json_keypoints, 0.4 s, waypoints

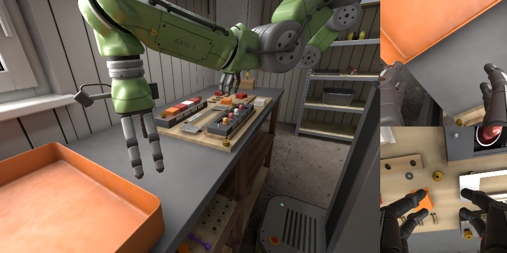R 470 -30 952, 13 -1 -99, 12 99 1, 55, tips 19 -36 146, 18 36 146, -18 35 147, -18 -35 147. L 413 597 967, 0 0 -100, 83 -56 0, 126, tips 18 74 147, 18 -74 147, -18 -74 147, -18 74 147. Base. Camera 144 801 1152, 52 -75 -40, -83 -55 -6
{"right": {"points": [454.7, -29.3, 1071.2, 465.3, -67.7, 951.9, 474.3, 7.1, 952.4], "thumb": [18.7, -35.5, 146.2], "index": [18.4, 35.8, 146.4], "middle": [-18.4, 35.4, 146.5], "ring": [-18.4, -35.5, 146.6]}, "left": {"points": [412.6, 597.7, 1087.0, 473.0, 556.4, 967.1, 352.0, 638.2, 966.9], "thumb": [18.4, 74.0, 146.6], "index": [18.4, -74.1, 146.5], "middle": [-18.4, -74.1, 146.5], "ring": [-18.4, 74.1, 146.5]}, "base": [0.0, 0.0, 0.000]}

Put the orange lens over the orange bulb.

{"right": {"points": [504.1, -90.7, 1052.5, 508.4, -127.8, 932.3, 501.7, -52.4, 932.7], "thumb": [18.5, -35.7, 146.5], "index": [18.4, 36.1, 146.5], "middle": [-18.4, 35.6, 146.5], "ring": [-18.4, -34.9, 146.5]}, "left": {"points": [412.8, 597.5, 1086.9, 473.2, 556.2, 967.0, 352.1, 638.1, 966.9]}}
